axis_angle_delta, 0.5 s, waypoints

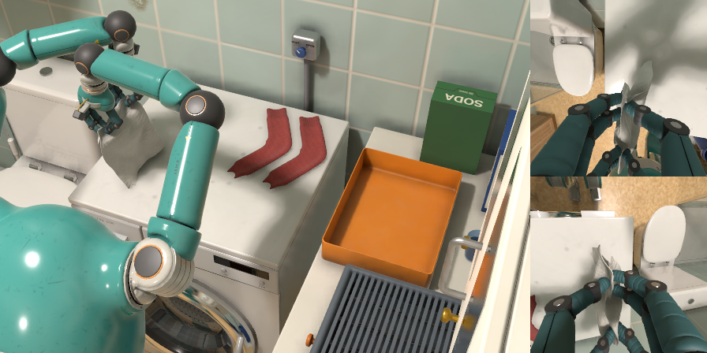R 438 134 1048, 9 18 -98, -1 98 18, 0, tips 0 -20 143, 12 -3 143, -12 -4 144. L 542 132 1052, -1 18 -98, -1 -98 -18, 0, tips 0 17 143, 12 -1 145, -12 3 145. Base. Camera -564 -744 2181, 63 28 -72, 37 -93 -3

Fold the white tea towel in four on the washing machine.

right position: -0.2 5.2 2.2; rotation: 0.03 0.69 -0.72 0.4; thumb: 0.0 2.5 -1.2; index: 0.0 -1.6 -1.0; middle: 0.0 -1.8 -1.2
left position: -0.2 5.1 2.3; rotation: 0.29 0.86 -0.41 0.8; thumb: 0.0 -2.4 -1.3; index: 0.0 2.0 -1.2; middle: 0.0 2.1 -1.4
base: 0.0 0.0 0.0
